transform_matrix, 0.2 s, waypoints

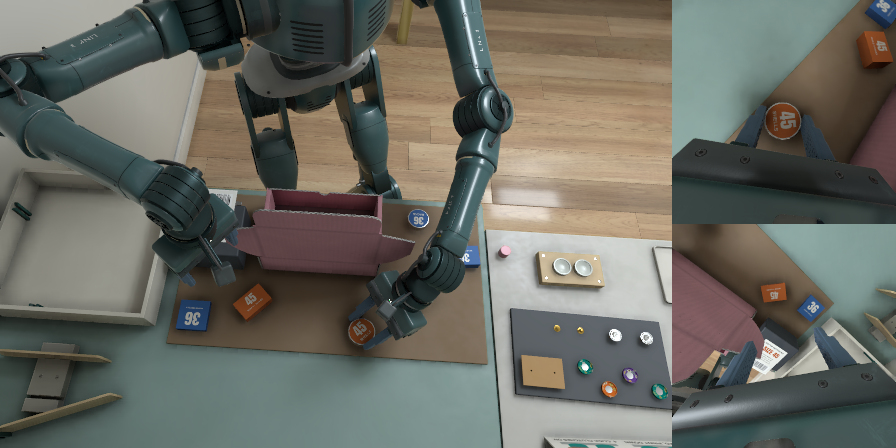R 409 -340 221, -4 -2 -100, 45 -89 0, 80. L 569 -134 35, 5 -63 -78, -100 -6 -2, 49. Base. Camera 732 -271 926, -39 18 -90, 38 92 2
right matrix: 0.894 0.447 -0.039 0.409 0.446 -0.895 -0.021 -0.340 -0.044 0.001 -0.999 0.221; gripper: 0.080
left matrix: 0.037 -0.998 0.055 0.569 -0.775 -0.063 -0.629 -0.134 0.631 -0.019 -0.776 0.035; gripper: 0.049
base: 0.000 0.000 0.000

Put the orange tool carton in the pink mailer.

right matrix: 0.909 0.415 -0.036 0.430 0.416 -0.910 -0.003 -0.338 -0.034 -0.013 -0.999 0.171
left matrix: 0.039 -0.998 0.055 0.569 -0.775 -0.065 -0.629 -0.134 0.631 -0.018 -0.776 0.035; gripper: 0.047
